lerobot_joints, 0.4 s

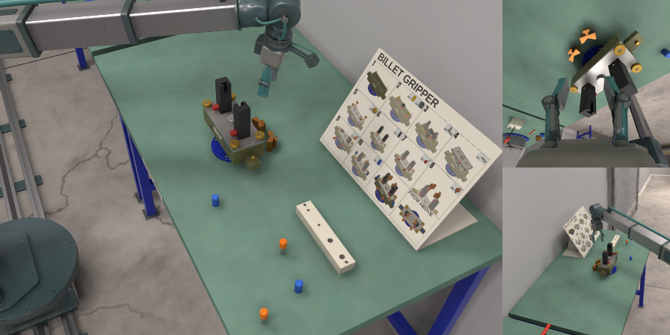R joints 30 97 213 213 6 -105 19, 796 -405 216, -7 15 -99, -74 -67 -5, 54. Torso joints 678. Base. Camera 273 -1321 1027, 32 61 -73, 89 -46 0
{"j1.pos": 30.0, "j2.pos": 97.2, "j3.pos": 213.4, "j4.pos": 213.5, "j5.pos": 5.6, "j6.pos": -105.2, "j7.pos": 18.8, "grip.pos": 57, "t1.pos": 678.4, "forward.pos": 0.0, "left.pos": 0.0, "turn_left.pos": 0.0}

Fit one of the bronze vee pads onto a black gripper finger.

{"j1.pos": 28.8, "j2.pos": 93.8, "j3.pos": 235.6, "j4.pos": 235.6, "j5.pos": 0.8, "j6.pos": -108.5, "j7.pos": 3.6, "grip.pos": 60, "t1.pos": 678.4, "forward.pos": 0.0, "left.pos": 0.1, "turn_left.pos": 0.0}
